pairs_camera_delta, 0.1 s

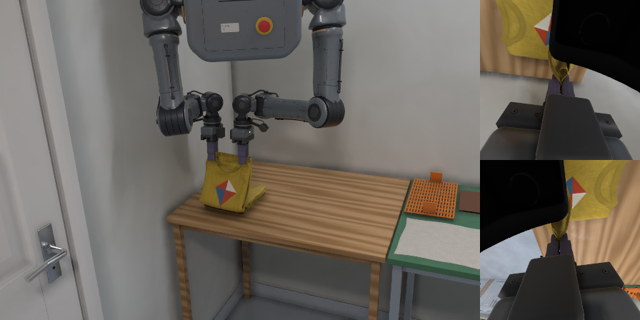R 12 1 1795, 1 96 26, 39 -25 89, 7. L -102 -11 1843, 1 96 27, -40 25 -88, 8. Base. Camera 841, -5 -93 -36

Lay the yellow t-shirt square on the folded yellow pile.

R: position x=+6 y=+1 z=+14 rotation rx=-0.8 ry=-0.1 rz=+0.5 grip=+1 | L: position x=+6 y=+2 z=+13 rotation rx=-1.1 ry=-0.1 rz=+0.2 grip=-3 | base forward=+0 left=+0 turn_left=+0.0
